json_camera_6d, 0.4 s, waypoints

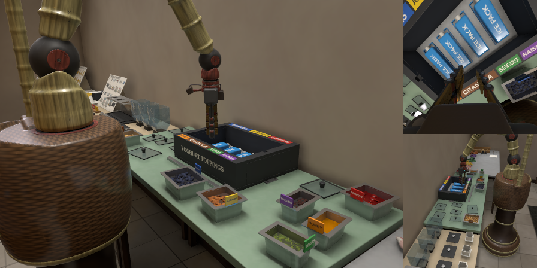R 42 -11 1210, 4 94 35, -4 35 -94, 33. Base. Camera 491, -3 -96 -29
{"arm": {"position": [0.042, -0.011, 1.210], "rotation": [0.999, -0.023, -0.048, -0.037, 0.349, -0.937], "gripper": 0.033}, "base": [0.000, 0.000, 0.000]}

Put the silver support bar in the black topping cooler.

{"arm": {"position": [-0.010, 0.008, 1.154], "rotation": [0.791, 0.157, -0.592, -0.606, 0.343, -0.718], "gripper": 0.033}, "base": [0.000, 0.000, 0.000]}
